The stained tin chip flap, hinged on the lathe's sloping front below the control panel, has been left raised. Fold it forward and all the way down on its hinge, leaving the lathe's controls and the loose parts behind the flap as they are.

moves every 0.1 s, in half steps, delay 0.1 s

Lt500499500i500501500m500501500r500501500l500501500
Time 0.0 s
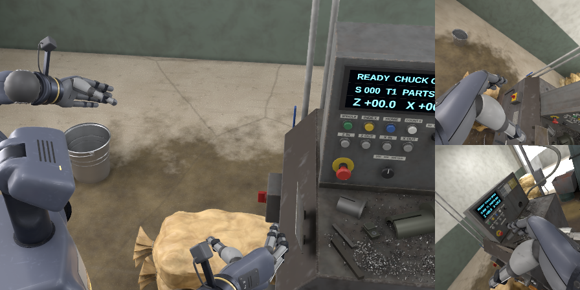C538 R511700436487530595599495515096t515488623i521606624m504606625r487607622l472604602e493761351 L435698547590542509525467409096t515512623i521394624m504394625r487393622l472396602e332702550

L504500506503504499500t500491501i500509501m500509500r500509500l500507504
L514498515508508496500t500489501i500513501m500512500r500512500l500508504
L525498527512514495500t500485501i500514501m500512500r500512500
L532498538517518493500t500487500i500512500m500512500r500512500l501507503
L540498546524522491500t500487500i500511500m500512500r500512500l501508503
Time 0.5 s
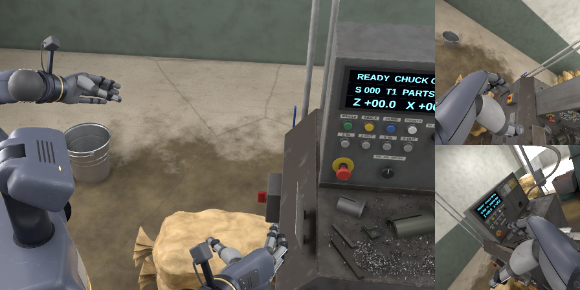C538 R511700436487530595599495515096t515488623i521606624m504606625r487607622l472604602e493761351 L440698552592538504515474405072t515496624i521411626m504408625r488408622l472404607e335707559

L549496551526526490500t500487500i500511500m500512500r500512500l500515503
L553496551526526490500t500487500i500512500m500512500r500512500l500516501
L557498552528524490500t500489500i500512500m500512500r500512500l500512500e550574566
L560500549531524489500t500492500i500506500m500511500r500510500l500509499e538568546
L563500547531524489500t500498500i500505500m500505500r500505500l500505500
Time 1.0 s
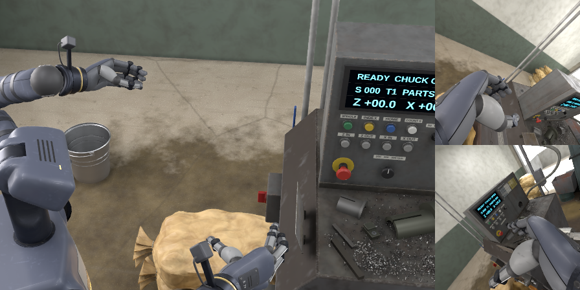C538 R511700436487530595599495515096t515488623i521606624m504606625r487607622l472604602e493761351 L455697565595530490490499401036t515479624i521428626m504427625r488426622l473424609e347726576

L563502547531522489500t500498500m500503500r500503500
L565504546531520489500t500498499i500504499
L569508545531520489500t501489498i500507499m500504499
L576512543532520491500t500498500i500501500m500501500
L580516538532520491500t500501501i500498501
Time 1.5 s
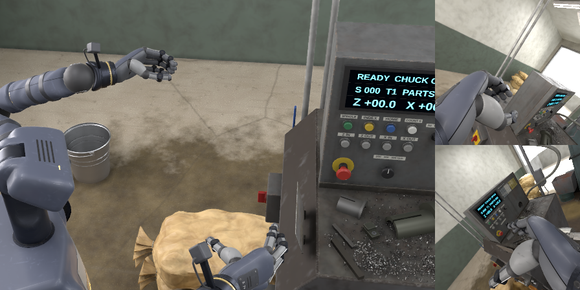C538 R511700436487530595599495515096t515488623i521606624m504606625r487607622l472604602e493761351 L471698575594527480473525407025t516473623i521434625m504431625r488429622l473428609e349730579

L584520533532518491500m500498500
L587526524534518492500i500498500m500499500
L588532513534516492500
L589538503534516492500
L589542491535514495500
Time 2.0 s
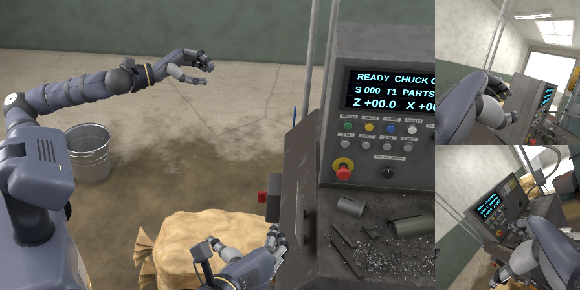C538 R511700436487530595599495515096t515488623i521606624m504606625r487607622l472604602e493761351 L496706581592528472460557428030t515476625i521430625m504430625r488429622l473428609e369737588

L587548477537514495500
L584554466537514497500
L581558457536512499500e584554506
L576560447538510500500e584562500
L569562440537510501500e580562492
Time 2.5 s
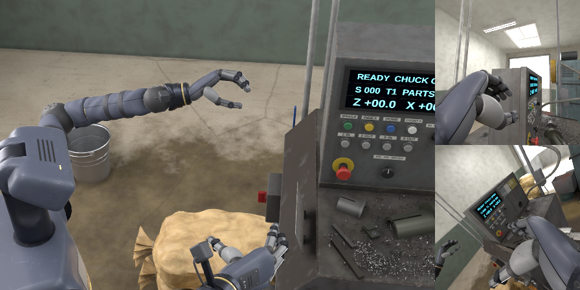C538 R511700436487530595599495515096t515488623i521606624m504606625r487607622l472604602e493761351 L518721571589537472454578457031t515476625i521430625m504430625r488429622l473428609e391751591

L565562435536510505500e580558486
L562564432536508507500e573556481
L559566428535506509500e572550477
L557566428534506511500e569544474
L555568427534506513500
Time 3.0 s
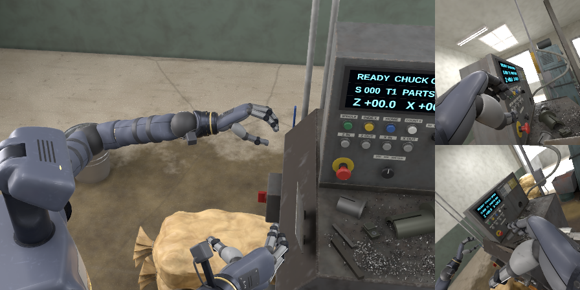C538 R511700436487530595599495515096t515488623i521606624m504606625r487607622l472604602e493761351 L535739553584551479446583487031t515476625i521430625m504430625r488429622l473428609e411765586

L552566430529504515500
L547560439526504517500
L540552454522504516500
L534542471517502512500
L523528486510500507500
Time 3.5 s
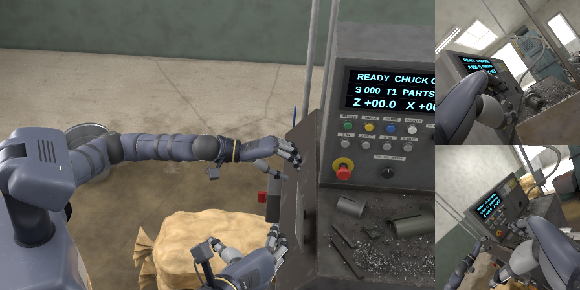C538 R511700436487530595599495515096t515488623i521606624m504606625r487607622l472604602e493761351 L546755540575565490435576507031t515476625i521430625m504430625r488429622l473428609e426766581

L510512495
hold
hold
hold
L500502500
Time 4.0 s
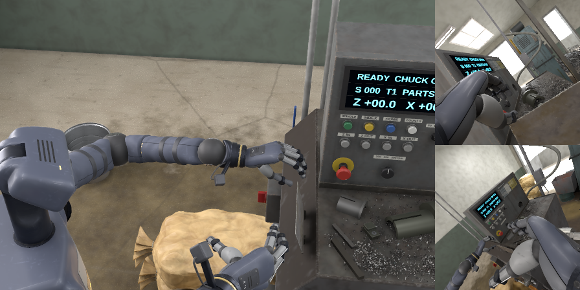C538 R511700436487530595599495515096t515488623i521606624m504606625r487607622l472604602e493761351 L548756539574566491434575508031t515476625i521430625m504430625r488429622l473428609e427766580

L504520501
L508540502
L510552503
L510552501t500495500i500504500m500504500r500504500l500504500
L506542500t500494500i500505500m500505500r500505500l500505500
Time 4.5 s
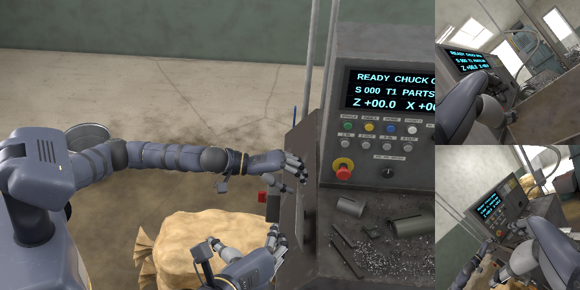C538 R511700436487530595599495515096t515488623i521606624m504606625r487607622l472604602e493761351 L550766539574566491434575508029t515475625i521431625m504431625r488430622l472428609e427771578

L503530499t500494500i500505500m500505500r500505500l500505500e497526489
L496518499501500498500t500495500i500505500m500505500r500505500l500505500e493528489
L487512500499500496500i500505500m500505500r500505500l500505500e487532489
L475510505501500492500t500491497i500505498m500502499e472540489
L465514505500500487500t500499500i500502500m500502500e459554483
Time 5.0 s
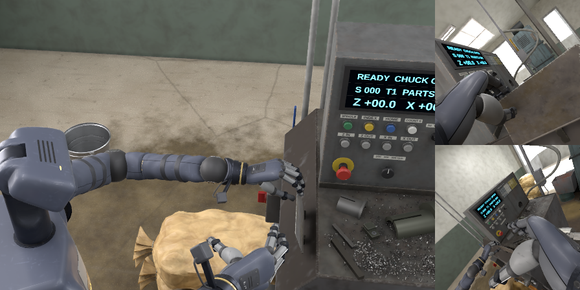C538 R511700436487530595599495515096t515488623i521606624m504606625r487607622l472604602e493761351 L548771540576564491437577508013t515467624i521439625m504439625r488438622l472436609e423779575

L453522504499498483500e447576468
L446532504500498481500e436594450
L444546505499498477500t500501500e429600433
L448556506500496475500e428592424
L454566506498494474500e432578424
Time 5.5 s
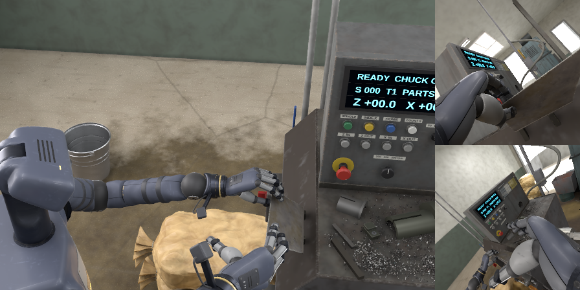C538 R511700436487530595599495516096t515488623i521606624m504606625r487607622l472604602e493761351 L534781541587549492452587507013t515468624i521440626m504439625r488439622l472437609e406802562

L463572505496494473500
L474578502496494473500
L485580501493496475500
L498580499491496474500t499498500
L507576498493496475500
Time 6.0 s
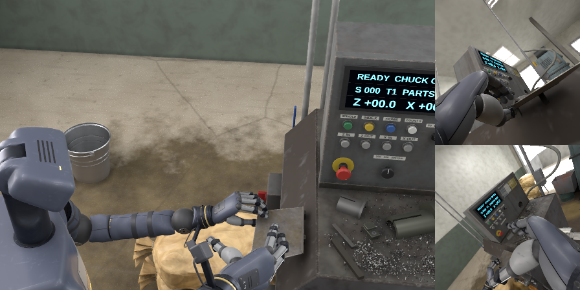C538 R511700436487530595599495515096t515488623i521606624m504606625r487607622l472604602e493761351 L529800542596527494473596500014t515468625i521440626m504439625r488439622l472437609e398814545

L516568497492498479500t499497500
L522558497493498481500e545500483
L522546497495500484500t500498499e548494494
L521534498495500488500e545494496
L520526498496500492500t501499499e540496494
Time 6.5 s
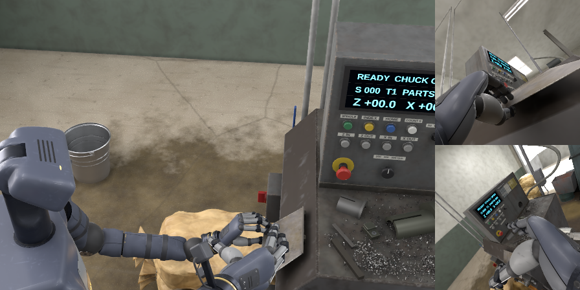C538 R511700436487530595599495515096t515488623i521606624m504606625r487607622l472604602e493761351 L533814541599511495489599495012t514466624i521440626m504439625r488439622l472437609e406815541

L518520497497500495500e533494494
L511512499e520496498
L504504499e506498500
Le499500502
hold
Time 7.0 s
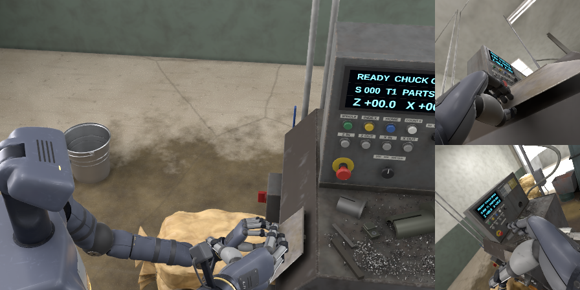C538 R511700436487530595599495515096t515488623i521606624m504606625r487607622l472604602e493761351 L536817541600507495493600494014t515468624i521440626m504438625r488439622l472437609e413814540

Lt501496500m500502500
Lt501501500i500495500m500497500r500495500l500495500
L498502499t501510500i500486499m500489500r500490500l500490500
L496502501t501512499i500485499m500487500r500490500l500490500
L485506501i500492500m500491500r500492500l500492500
L473512504t500503500i500500501m500499500r500498500l500497500
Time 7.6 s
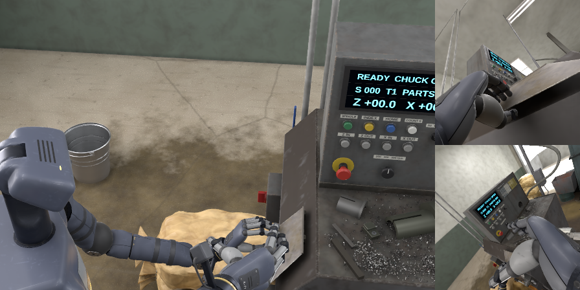C538 R511700436487530595599495515096t515488623i521606624m504606625r487607622l472604602e493761351 L536817541600507495492599493035t516477624i521426625m504428625r488429622l472427609e412814540

L460512506501500509500t499508500i500495500m500494500r500491500l500492500
L447502508504500520500t499515500i500486500m500485500r500486500l500484499
L432484510505502529500r500486500
L421468510506502533500t500501500i500499500m500499500r500499500l500499500
L420454508507502536500t500504500i500497500m500497500r500496500l500498500
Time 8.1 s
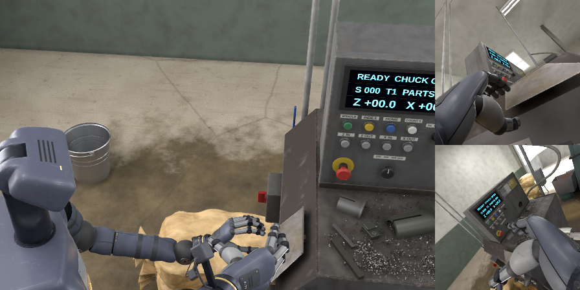C538 R511700436487530595599495516096t515488623i521606624m504606625r487607622l472604602e493761351 L522818543597524495476597496064t514492624i521414625m504413625r487414622l472411609e390813546

L426446508507502536500t501511500i500489500m500490500r500488500l500492497
L444448505507502530500t500520500i500480500m500479500r500482500l500483494
L459458504505502523500t500518499m500482500r500481499l500486494
L479476502502502513500i500492499
L494490500i500497499l500497498
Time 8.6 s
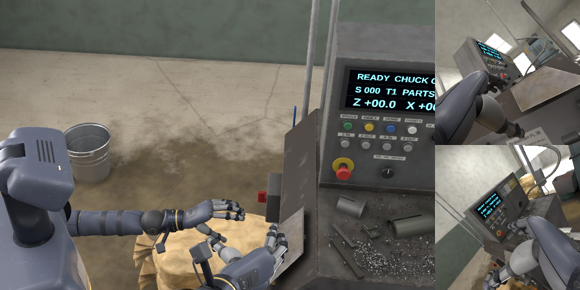C538 R511700436487530595599495516096t515488623i521606624m504606625r487607622l472604602e493761351 L507808545588548496452588502096t515509624i521397625m504398626r487399622l472399604e374808552

L500498500500500500500r500499500
hold
hold
hold
hold
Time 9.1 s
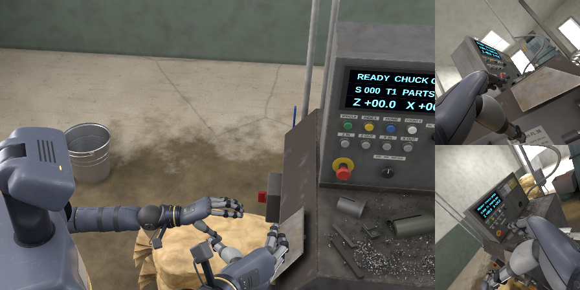C538 R511700436487530595599495515096t515488623i521606624m504606625r487607622l472604602e493761351 L506806545586550495450587503096t515512623i521395624m504394626r487393621l473399604e373807552

hold
hold
hold
hold
hold
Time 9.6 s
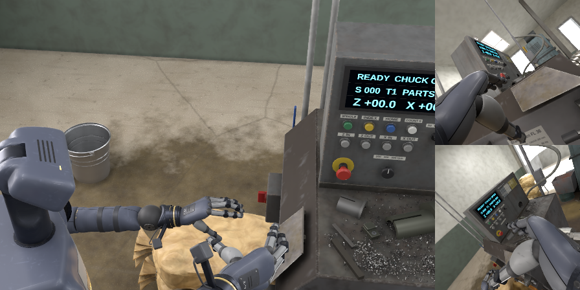C538 R511700436487530595599495515096t515488623i521606624m504606625r487607622l472604602e493761351 L506806545587550495450587502096t515512623i521395624m504394626r487393621l473399604e373807552

done
